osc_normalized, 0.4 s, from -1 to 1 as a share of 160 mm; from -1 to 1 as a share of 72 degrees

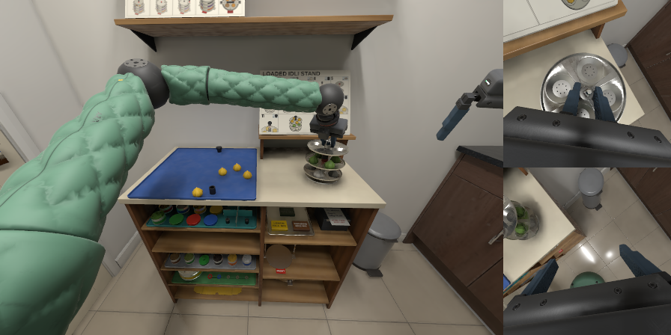R 571 -361 281, 33 -9 -94, -26 -97 0, 110. L 818 -129 156, 51 -26 -82, -45 -89 0, 24. Base. Camera 149 17 398, 85 21 -49, 23 -97 -1

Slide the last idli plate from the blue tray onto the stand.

[-0.002, 0.000, 0.001, 0.000, 0.000, 0.000, -1.00, 0.001, 0.000, -0.063, 0.000, 0.000, 0.000, 1.00, 0.000, 0.000, 0.000]
